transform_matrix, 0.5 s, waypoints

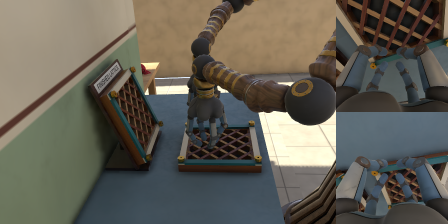R 598 -87 106, 0 0 -100, -55 84 0, 39, tips 0 -30 179, 30 0 179, 0 29 179, -30 0 179. L 577 181 107, 0 0 -100, -92 -39 0, 40, tips 0 30 179, 30 0 179, 0 -30 179, -30 0 179. Base. Camera 527 1216 713, 16 -89 -42, -99 -14 -9
right matrix: -0.836 -0.549 0.004 0.598 -0.549 0.836 -0.003 -0.087 -0.001 -0.004 -1.000 0.106; gripper: 0.039; thumb: 0.000 -0.030 0.179; index: 0.030 0.000 0.179; middle: 0.000 0.029 0.179; ring: -0.030 0.000 0.179
left matrix: 0.391 -0.920 0.004 0.577 -0.920 -0.391 -0.003 0.181 0.004 -0.003 -1.000 0.107; gripper: 0.040; thumb: 0.000 0.030 0.179; index: 0.030 0.000 0.179; middle: 0.000 -0.030 0.179; ring: -0.030 0.000 0.179
base: 0.000 0.000 0.000

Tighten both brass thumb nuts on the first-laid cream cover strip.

right matrix: -0.002 -1.000 -0.001 0.550 -1.000 0.002 -0.002 -0.107 0.002 0.001 -1.000 0.106; gripper: 0.040; middle: 0.000 0.029 0.178; ring: -0.030 -0.001 0.179
left matrix: 0.967 -0.254 0.002 0.522 -0.254 -0.967 0.000 0.158 0.002 0.000 -1.000 0.107; index: 0.031 0.000 0.179
